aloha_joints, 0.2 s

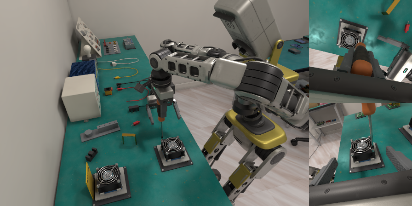R joints 87 68 -103 121 -33 29 -75, 382 -81 125, 11 92 -38, 99 -12 0, 110. L joints 127 6 -110 81 -51 83 62, 424 -22 225, 0 0 -100, -7 -100 0, 29. Torso joints 368. Base. Camera 649 517 694, -28 -76 -59, -93 37 -3
[2.216, 0.104, -1.920, 1.412, -0.892, 1.452, 1.084, 0.26, 1.517, 1.181, -1.791, 2.117, -0.571, 0.498, -1.307, 1.00, 0.368, 0.000, 0.000, 0.000]

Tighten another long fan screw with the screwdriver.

[2.267, 0.080, -1.993, 1.405, -0.820, 1.413, 1.524, 0.00, 1.517, 1.181, -1.791, 2.117, -0.571, 0.498, -1.307, 1.00, 0.368, 0.000, 0.000, 0.000]
